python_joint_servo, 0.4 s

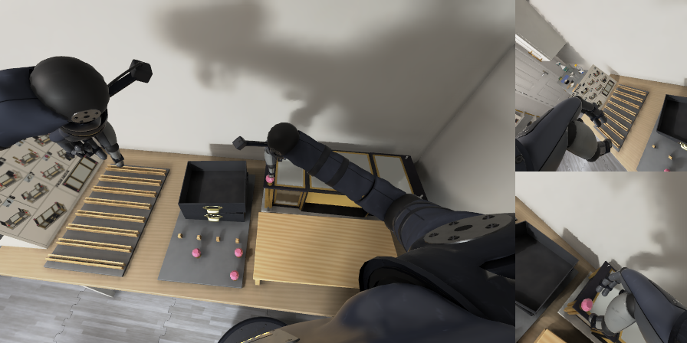R joints 23 37 -30 110 18 -92 58, 518 -268 257, -9 4 -99, 90 -42 -10, 40, tips 15 19 124, 24 74 125, 6 74 125, -10 40 66, -21 39 59. L joints 99 28 -92 110 63 -103 107, 530 101 475, 0 0 -100, -87 -50 0, 29, tips 15 -25 124, 24 -68 125, 7 -69 125, -10 -40 66, -21 -39 60. Torso joints 923. Base. Head -25 52. Camera 118 -32 827, 56 -26 -79, -43 -90 0
right.servo_j([0.393, 0.654, -0.522, 1.921, 0.314, -1.598, 1.004])
right.gripper.move(0.040)
right.move_thumb(0.015, 0.019, 0.124)
right.move_index(0.024, 0.074, 0.125)
right.move_middle(0.006, 0.074, 0.125)
right.move_ring(-0.010, 0.040, 0.066)
right.move_little(-0.021, 0.039, 0.059)
left.servo_j([1.727, 0.494, -1.602, 1.916, 1.106, -1.792, 1.875])
left.gripper.move(0.029)
left.move_thumb(0.015, -0.025, 0.124)
left.move_index(0.024, -0.068, 0.125)
left.move_middle(0.007, -0.069, 0.125)
left.move_ring(-0.010, -0.040, 0.066)
left.move_little(-0.021, -0.039, 0.060)
torso.move(0.923)
base.move(0.000, 0.000, 0.000)
head.move(-0.442, 0.907)

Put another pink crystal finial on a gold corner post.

right.servo_j([0.394, 0.659, -0.548, 1.945, 0.346, -1.558, 0.930])
right.gripper.move(0.042)
right.move_index(0.023, 0.075, 0.125)
right.move_ring(-0.010, 0.040, 0.065)
right.move_little(-0.021, 0.040, 0.059)
left.servo_j([1.727, 0.495, -1.602, 1.917, 1.106, -1.791, 1.875])
left.move_index(0.023, -0.068, 0.125)
left.move_middle(0.006, -0.068, 0.125)
left.move_ring(-0.010, -0.040, 0.065)
base.move(0.000, 0.000, 0.001)
